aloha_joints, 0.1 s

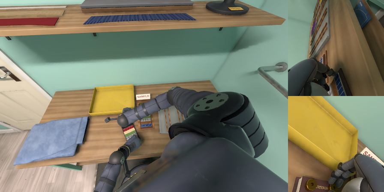R joints 38 34 -85 91 6 -83 112, 473 -215 46, 1 -7 -100, 78 -62 5, 10, tips 15 34 124, 25 57 125, 6 61 125, -10 41 57, -21 41 52. L joints 2 6 -58 84 26 -35 -71, 309 -142 19, 48 -17 -86, 27 96 -4, 60, tips 15 6 124, 15 -96 127, 6 -43 74, -10 -40 66, -21 -39 59. Torso joints 871. Base. Head -42 52. Camera 106 -50 795, 46 -41 -79, -67 -74 0
[0.040, 0.106, -1.018, 1.471, 0.457, -0.607, -1.232, 0.63, 0.015, 0.006, 0.124, 0.015, -0.096, 0.127, 0.006, -0.043, 0.074, -0.010, -0.040, 0.066, -0.021, -0.039, 0.059, 0.665, 0.598, -1.492, 1.584, 0.112, -1.446, 1.959, 0.10, 0.015, 0.034, 0.124, 0.025, 0.057, 0.125, 0.006, 0.061, 0.125, -0.010, 0.041, 0.057, -0.021, 0.041, 0.052, 0.871, 0.000, 0.000, 0.000, -0.735, 0.906]

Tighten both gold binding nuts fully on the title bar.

[0.040, 0.106, -1.018, 1.470, 0.457, -0.605, -1.232, 0.63, 0.016, 0.006, 0.124, 0.015, -0.100, 0.125, 0.006, -0.043, 0.074, -0.010, -0.040, 0.066, -0.021, -0.039, 0.059, 0.670, 0.568, -1.482, 1.554, 0.144, -1.503, 2.018, 0.00, 0.017, 0.057, 0.115, 0.021, 0.047, 0.121, 0.006, 0.050, 0.120, -0.010, 0.042, 0.056, -0.021, 0.041, 0.051, 0.871, 0.000, 0.000, 0.000, -0.734, 0.906]
